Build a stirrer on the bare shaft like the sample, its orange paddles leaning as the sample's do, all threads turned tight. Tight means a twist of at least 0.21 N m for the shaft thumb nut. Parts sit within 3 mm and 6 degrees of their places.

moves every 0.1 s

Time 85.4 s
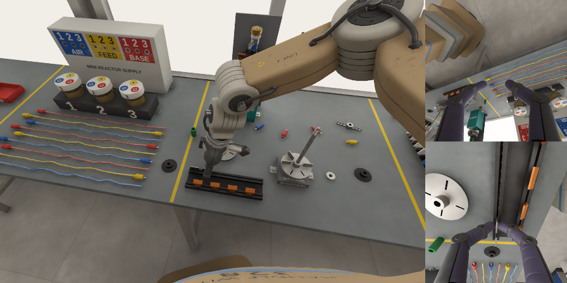C552 R494635326481598503483500402003t500490646i500510647e552536319 L404577287513597522414500552034t500525646i500475647e365509227 E486552

Rt500504500i500494499
R502492499t500501500i500497499
R502483499t500504498i500493496e501487499
R501480494500506500500t500505497i500491495e501486499
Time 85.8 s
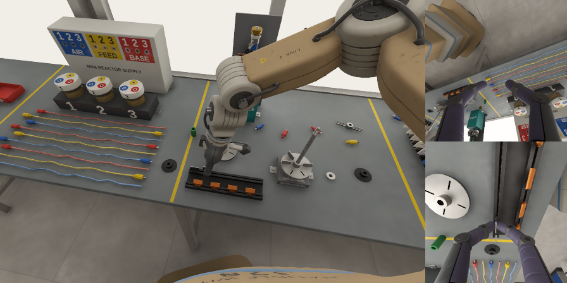C552 R494632326481598503483500402000t500491646i500507647e553533319 L404577287513597522414500552034t500525646i500475647e365509227 E486552

R500483484500514500500t500506497i500490496e500490499
R504485471500520501500i500491497e501492499
R511484460500522500500
R523483460500522500500
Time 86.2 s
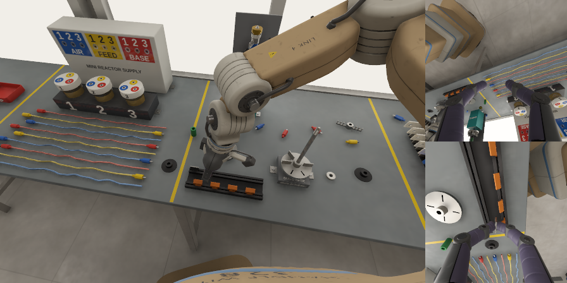C552 R495626318482598507463500407000t500492646i500507647e554528318 L404577287514597522414500552034t500525646i500475647e365509227 E486552

R537485466500522500500
R549490478499521500500
R556493490499520500500
R558496501499518499500e547496499
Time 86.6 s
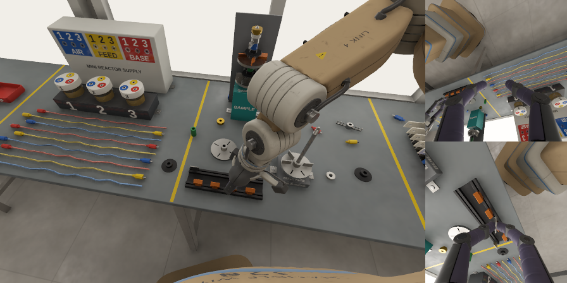C552 R514621306485598513434500425000t500492646i500506647e565525319 L404577287514597522415500552034t500525646i500475647e365509227 E486552

R558498507500517499500e551496495
R559499511500517499500e557499490
R557500514499517500500e562502484
R556500517499516500500
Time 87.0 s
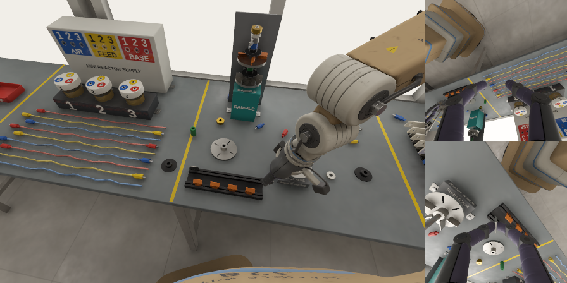C552 R537620311488598516418499443000t500492646i500506647e589524315 L403576287514597522415500552034t500525646i500475647e365509227 E486552

R556501519500515499500
R550502517500513499500
R542501514500511499500
R526500509501507499500e524511484
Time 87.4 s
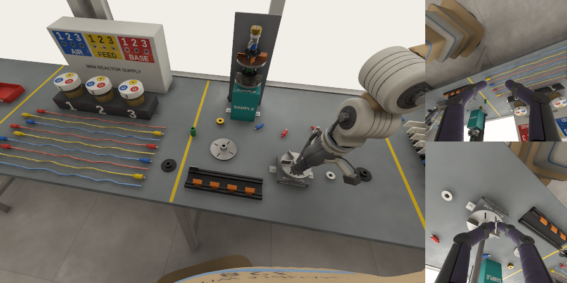C552 R556622318491598517409499459000t500492646i500506647e611528303 L403576287514597522415500552034t500525646i500475647e364509227 E486552

R511499504
hold
hold
hold
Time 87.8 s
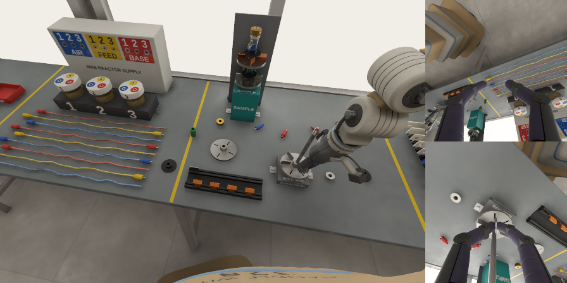C552 R561622320493598518407500463000t500492646i500506647e613531301 L403577287513597522414500552034t500525646i500475647e364509227 E486552

hold
hold
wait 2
R499498499
hold
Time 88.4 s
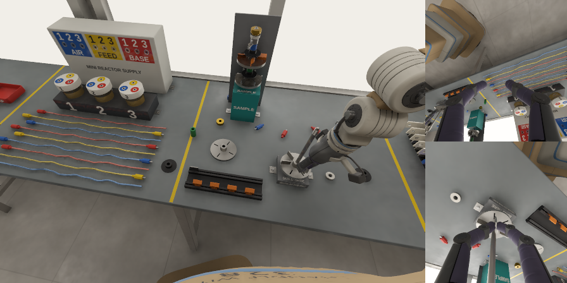C552 R560622320493598518407500463000t500492646i500506647e613531302 L403577287513597522414500552034t500525646i500475647e364509227 E486552

hold
hold
R502501500498499503500
R504503501498498505500
R504503500
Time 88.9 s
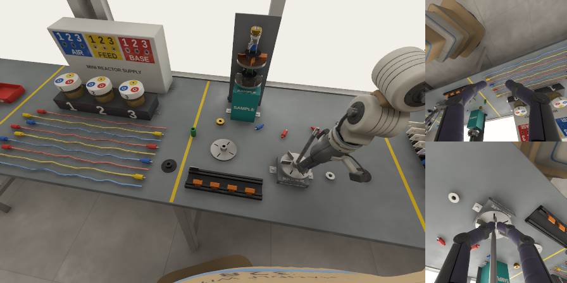C552 R561623320489598516408496461000t500492646i500506647e616532299 L403577287513597522415500552034t500525646i500475647e364509227 E486552

hold
R500500499
hold
hold
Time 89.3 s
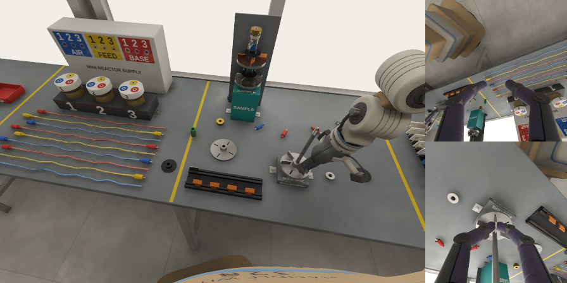C552 R561624320488598516408495461000t500492646i500506647e617533298 L403577287513597522414500552034t500525646i500475647e364509227 E486552

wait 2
R500501499
R500504499
R500508499
R500510499
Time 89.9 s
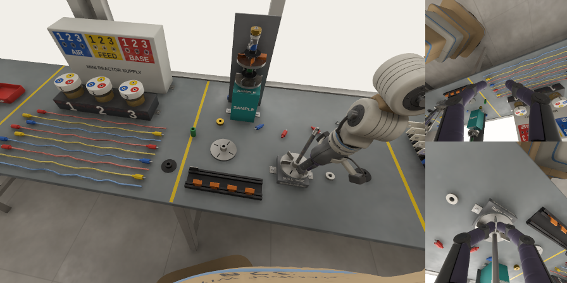C552 R561626320488598516408495461000t500492646i500506647e617534299 L403577287513597522414500552034t500525646i500475647e364509227 E486552

R500506499
hold
hold
R505499502500481500500
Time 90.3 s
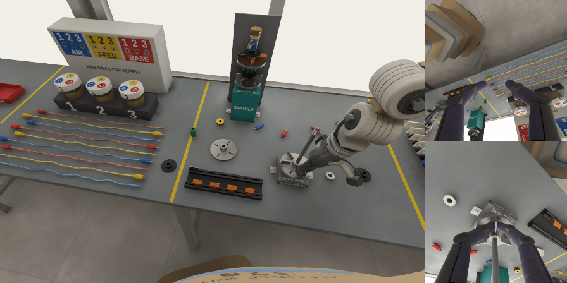C552 R561628320488598516408495461000t500492646i500506647e616535299 L403577287513597522414500552034t500525646i500475647e364509227 E486552

R509499505499461500500
R512499508500451501500
R510499510500449501500
R508499511500450500500e494495506
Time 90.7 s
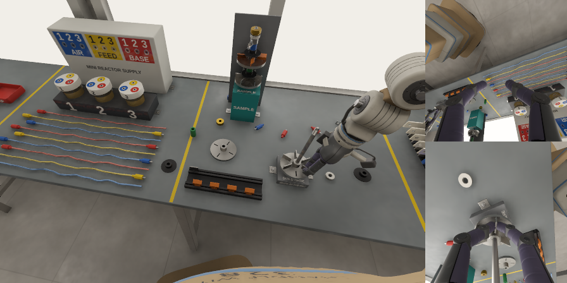C552 R565628323481598505448495415000t500492646i500506647e620536295 L403577287513597522415500552034t500525646i500475647e364509227 E486552

R505498511501454500500e489492511
R503498507501471500500
R501498501501489500500
hold
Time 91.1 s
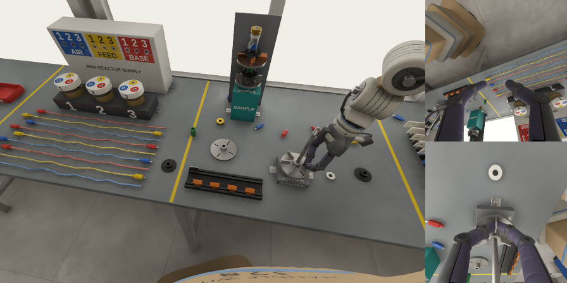C552 R566628326480598497488495401000t500492646i500506647e618534297 L403577287513597522414500552034t500525646i500475647e364509227 E486552

hold
R500499499500500500500t500504499i500493497
Rt500501500i500498499
Rt500499500i500501500
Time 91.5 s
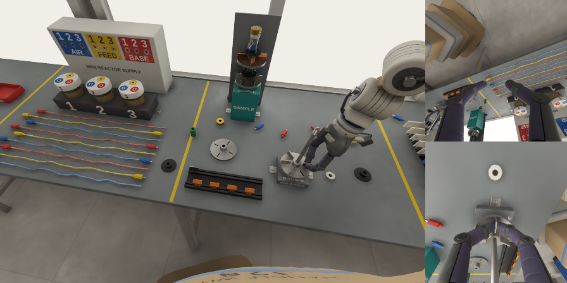C552 R566628326480598498489495401000t500491646i500507647e618534297 L403577287513597522414500552034t500525646i500475647e364509227 E486552

Rt500497500i500503500
Rt500495500i500505500
Rt500492499i500509499
Rt500495500i500507500
